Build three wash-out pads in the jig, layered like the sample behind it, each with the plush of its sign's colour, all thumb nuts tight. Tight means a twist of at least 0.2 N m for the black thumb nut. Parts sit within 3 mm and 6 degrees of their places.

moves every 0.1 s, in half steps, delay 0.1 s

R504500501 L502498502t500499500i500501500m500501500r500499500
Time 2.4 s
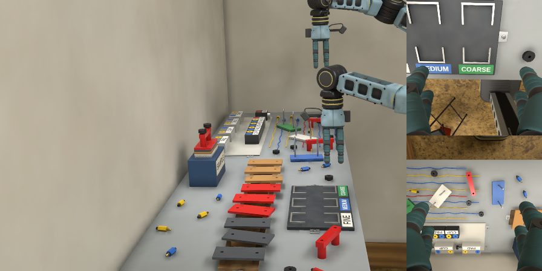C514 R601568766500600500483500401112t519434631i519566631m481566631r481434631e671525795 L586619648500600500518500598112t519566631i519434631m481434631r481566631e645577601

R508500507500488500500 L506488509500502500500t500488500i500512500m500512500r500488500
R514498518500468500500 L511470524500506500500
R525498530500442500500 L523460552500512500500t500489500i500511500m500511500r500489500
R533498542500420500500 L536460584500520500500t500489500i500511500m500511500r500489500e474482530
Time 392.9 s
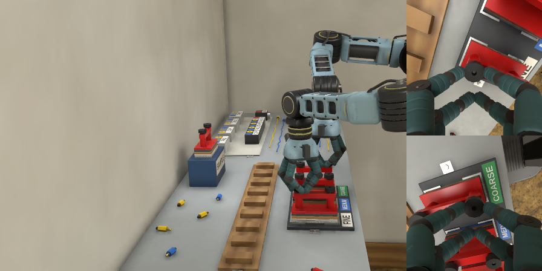C514 R580625646500600500583500445020t519482631i519518631m481508627r481493627e597549717 L553625595500600501599500511021t518518630i519481631m481494627r481507627e597562532

R492500522500638500500t500506498i500491497m500503501r500497501e506480509 L482500510498638500500i500517494r500497499
R496500519498614500500t500505499i500492498m500503501r500497501e504490509 L486500511498614500500i500516494m500502499
R499500513500570500500m500503501r500497501 L492500510500570500500t500490497r500498499
Ri500492497m500501500r500499500
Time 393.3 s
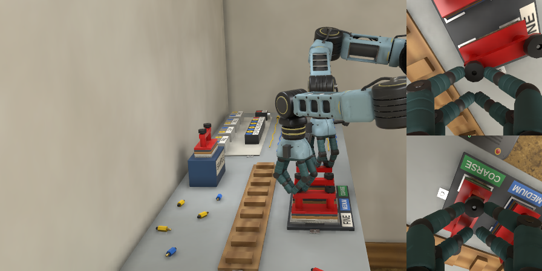C514 R578625649500600500518500402021t518482631i519519631m481510628r481490628e598547719 L550625596500600500577500436021t518518631i519481631m481494627r481507627e594562534

Ri500491497 Li500515495
hold
Ri500492497m500501500r500499500
Rt500503499i500496499m500501500 Lt500495499i500508498m500501500r500499500
Rt500500499i500500501m500500501r500500501 Lt500499500i500500499m500499500r500500501
R502498502t500498500i500502500m500502500r500498500 L502498502t500502500i500498500m500498500r500502500
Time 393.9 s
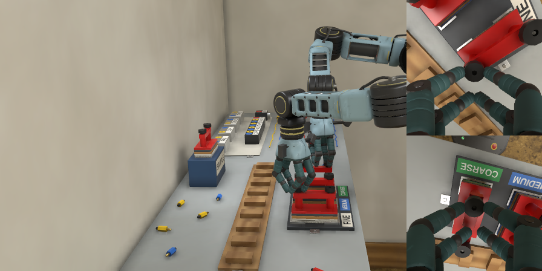C514 R578625649500600501506500400021t518481631i519519631m481512628r481488629e598546719 L549625596500600500568500427022t519519631i519481631m481494627r481507627e594561535

Rt500496500i500504500m500504500r500496500 Lt500504500i500496500m500496500r500504500
R504498499498476500500t500494501i500506500m500509501r500491501 L506496499498476502500t500506500i500494500m500489502r500510501
R506498491498432500500t500495500m500510502r500490502 L511496496498432500500t500506500m500487503r500512502
R509498486500390500500t500497500i500502500m500509502r500491502 L519496492500390500500t500502500i500498500m500487503r500512503
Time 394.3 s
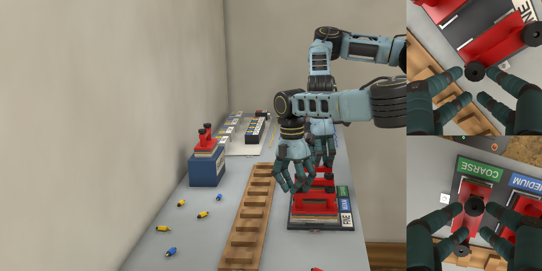C514 R578625649500600500513500401030t518477631i519523631m481516629r481484629e598546719 L549625596500600500573500432031t519524631i519477631m481488628r481513628e594561535

R513498483500368500500 L523498493500368500500m500491502r500509502
R517500484500362500500 L524500497500362500500
R519500486500362500500 L525500501500360500500m500497501r500503501
R521500492500362500500 L524500507500360500500m500498501r500502501
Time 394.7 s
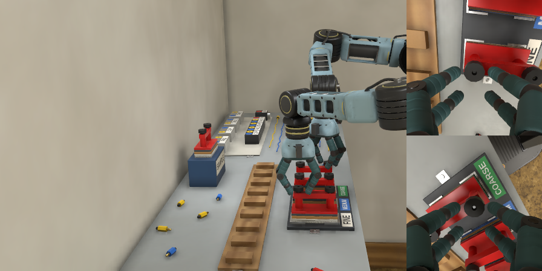C514 R580625646500600500578500437034t518475631i519525631m481523631r481477631e597548718 L553625595500600500600500501033t519525631i519475631m481477630r481523630e596562533

R523498495500362500500m500501500r500499500 L523498512500360500500
R525498501500362500500 L519498514500360500500
R526498505498362500500 L518498517500362502500
R522500510500362500500e504500511 L514498519500362500500e492500510
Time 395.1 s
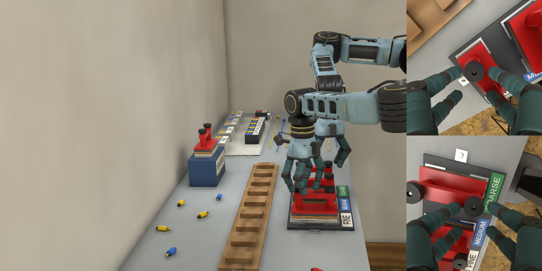C514 R583625645500600500599500515034t518475631i519525631m481524631r481476631e597550717 L556625596500600500566500575033t519525631i519475631m481476631r481525631e597563532

R521500514500362500500e505498513 L509498523500362500500e486498513
R518500517500362500500 L503498526500360500500
R514500519500360500500 L499500525500360500500
R511500522500360500500 L497498523500360502500
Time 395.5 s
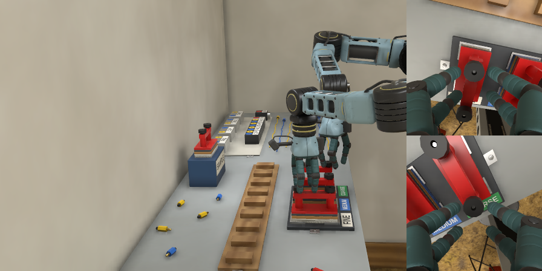C514 R586625647500600500556500583034t518475631i519525631m481524631r481476631e598550720 L557625600500600500489500599033t519525631i519475631m481476631r481525631e595563534

R507500523500360500500 L492498520500360500500
R501498524500362500500 L489498517500360500500
R497498523500362500500 L484498513500362500500e483500518
R492498522500362500500 L482500510500362500500
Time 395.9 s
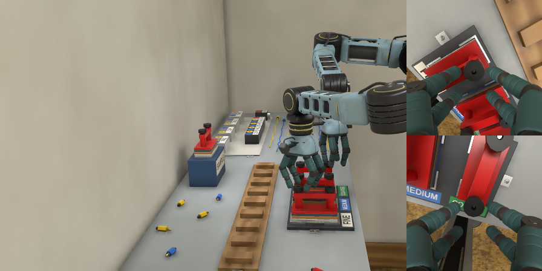C514 R587625651500600500476500597034t518475631i519525631m481524631r481476631e599551724 L555625603500600500419500558033t519525631i519475631m481476631r481525631e592564536

R490500519500362500500 L481500506500362502500
R487500515500362500500e504498509 L480498502500360502500
R484500512500362500500 L481498498500360500500
R481498508500360500500 L482498493500360500500
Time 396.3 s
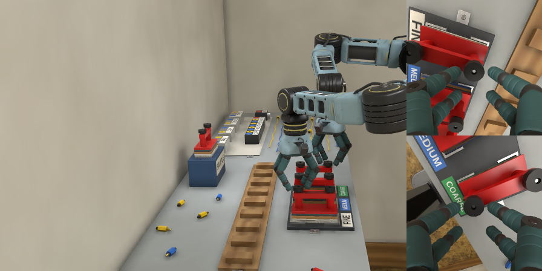C514 R585625654500600500412500548034t518475631i519525631m481524631r481476631e600552727 L552625604500600500402500479033t519525631i519475631m481476631r481525631e591565538

R480498504500360500500 L485500489500362500500
R479500498500360500500 L487498484500362500500
R480500494500362500500 L492498481500362500500e505500495
R483500489500362502500 L496498480500360500500e507498492
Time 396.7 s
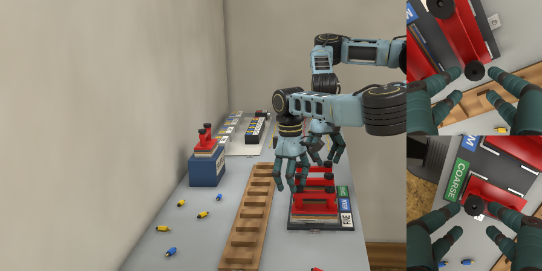C514 R581625654500600500406500467034t518475631i519525631m481524631r481476631e600552727 L548625602500600500449500414033t519525631i519475631m481476631r481525631e591566538

R487498486500362502500 L500500480500360500500e508494490
R491498488500386502500 L503500483500386500500e508496490
R496498493500430500500 L504498489500430500500e505500495
hold
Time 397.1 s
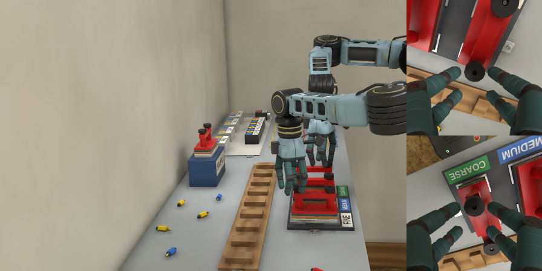C514 R578625652500600500454500411034t518475631i519525631m481524631r481476631e599553724 L548625598500600500523500403033t519525631i519475631m481476631r481525631e592565536

L502498502
hold
R502500502500500500500
hold
hold
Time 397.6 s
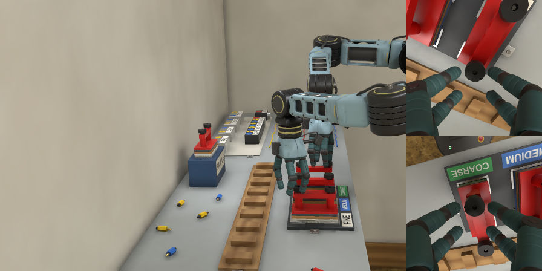C514 R578625652500600500460500408034t518475631i519525631m481524631r481476631e599553724 L548625598500600500530500404033t519525631i519475631m481476631r481525631e593565536

R502500502t500505500i500495500m500496500r500504500 Lt500495500i500504500m500505500r500495500
hold
R502502502t500506500i500495500m500496500r500504500 L502500500t500495500m500505500r500495500
Rt500505500i500495500m500496500r500504500 Lt500496500i500504500m500504500r500495500
Rt500505498i500492497m500494498r500506498 Lt500501500i500504501m500503500
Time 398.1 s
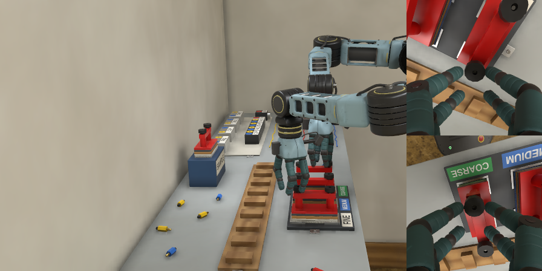C514 R578625652500600500460500408025t518479631i519521631m481521631r481479631e599553723 L548625598500600500529500404026t519521631i519479631m481480631r481521631e593565536

R502502502500508502500t500515494i500476490m500478491r500522491 L502500502498508502500t500493497i500509497m500510496r500490496
R506502507500546502500t500524487i500463479m500467481r500534481 L500500510498546502500t500485494i500522491m500523490r500478490
R511500512500590500500t500524488 L501500516500590500500t500478490i500531483m500530483r500470483
R517500515500624500500t500523489i500465481m500482489r500519489 L505498522500624500500t500480491i500529485m500523487r500477487
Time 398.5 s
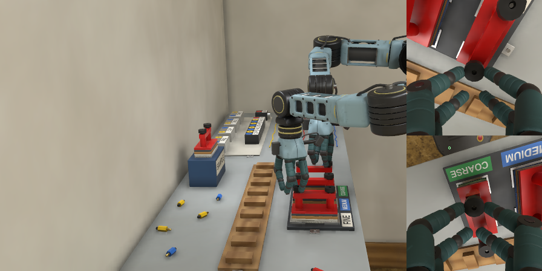C514 R578625652500600500454500411020t518482630i519518631m481506625r481494626e599553724 L548625598499600500523500403021t519518630i519482631m481489628r481511628e593565536

R521500514500636500500t500520492i500468484m500485493r500515492e507490515 L507498523500636500500t500481492i500528486m500516491r500484491
R523500512500638500500t500519493i500470485m500486494r500514493 L513498522500638500500t500482494i500526488m500514493r500486493e490496510
R524500507500640500500t501518493i500471486m500487494r500513494 L516498519498640500500t500483494i500525489m500513494r500487494e490492510
R523500501500640500500t501517493i500473487m500489494r500511494 L520498516498640500500t500484494i500524489m500512494r500488494
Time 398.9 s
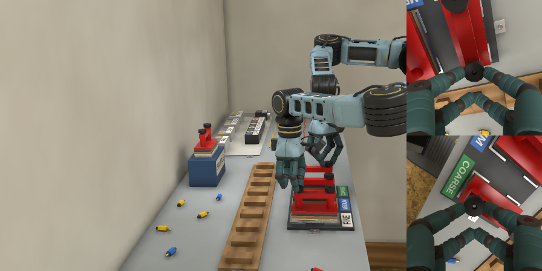C514 R581625654500600500405500468019t518483630i519518631m481506626r481495626e600552726 L548625602500600500449500414019t519517630i519482630m481495626r481505626e591566538

R524500497500640502500t501516495i500476490m500491496r500509496 L521498512500640500500t500486495i500522491m500510496r500490496
R521500492500638502500t500514495i500479491m500494497r500506497 L522498508500638500500t500488496i500518493m500506497r500494497
R518500488500638502500t500513496i500481493m500496498r500505498 L523500503500638500500t500490497i500515494m500504498r500496498
R515500485498640500500t500512496i500483494m500498499r500503499 L524500497498640500500t500492497i500513495m500502499r500498499
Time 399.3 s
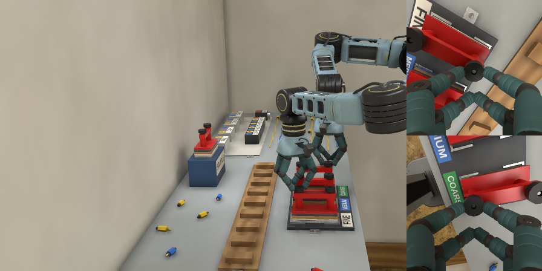C514 R585625654500600500412500548020t519481631i519518631m481506627r481494627e600551726 L552625604500600500402500480020t519518630i519482631m481494627r481506627e591565538

R512500481498640500500t500511497i500485495m500499500r500501500 L523500493498640500500t500493498i500511496m500500499r500500499
R506500480500640500500t500510497i500486495m500500499r500500499 L520500490498640498500t500494498i500510496m500499500r500501500e510490488
R502500479500640500500t500509497i500487495m500501500r500499500 L518500486500638498500i500510497
R498500480500640500500t500509497i500489496m500502500r500498500 L515500483500638498500t500492498i500512496m500501500r500499500
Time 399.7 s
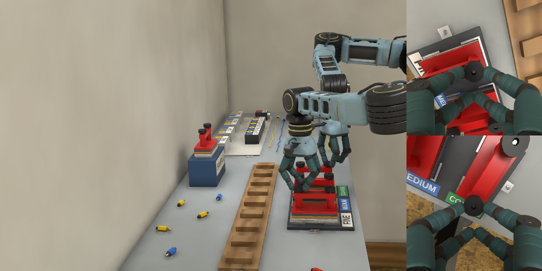C514 R587625651500600500476500597021t518481631i519518631m481507627r481493627e599551724 L555625603499600500420500560021t519518630i519481631m481493627r481507627e592565536

R494500481500640500500i500488496m500501501r500499501 L510500480500638500500t500490497i500515494m500505498r500495498
R490500482500640500500t501510497i500485495m500498500r500502500 L506500478500640500500t500489497i500516494m500506498r500494498
R487500484500640500500t501512496i500483493m500496498r500504498 L501500477500640500500t500490497m500505498r500495498
R483502487500638502500i500483494m500496498 L496498480498640500500t500491497i500514495m500503499r500497499
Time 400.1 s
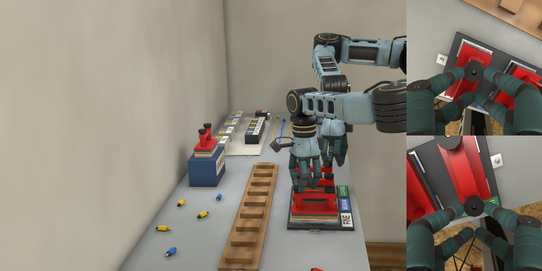C514 R586625647500600500556500583021t518481631i519519631m481508627r481492628e598551720 L557626600500600500490500599020t519518631i519481630m481494627r481507627e595564534

R480502492500638502500t500511497i499484495m500498499r500502499e496492482 L492498481498640500500t500492498i500512496m500501500r500499500e507492494
R479500498500638502500t500510497i499485495m500499500r500501500 L488500484498638500500t500494498i500510497m500499500r500501500
R478500503500640500500t500509497 L485500487500638500500i500509498m500498501r500502501
R479500506498640500500i499486495m500501500r500499500 L482500492500638500500t500495499i500507498m500497501r500503501
